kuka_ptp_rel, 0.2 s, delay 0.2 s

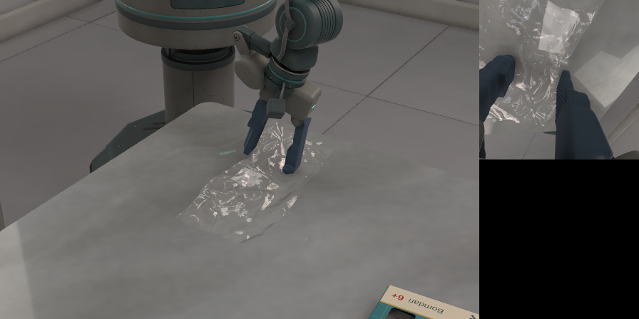R joints -9 68 96 -26 33 -110, 502 15 480, -21 -28 -94, -56 -75 35, 59. Torso joints 25. Camera 1603 -235 1127, -84 17 -51, 20 98 0

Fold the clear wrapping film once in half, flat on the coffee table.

PTP_REL {A1 2.57, A2 -0.32, A3 3.41, A4 3.83, A5 -8.98, A6 -5.85}
GRIP(60.2)
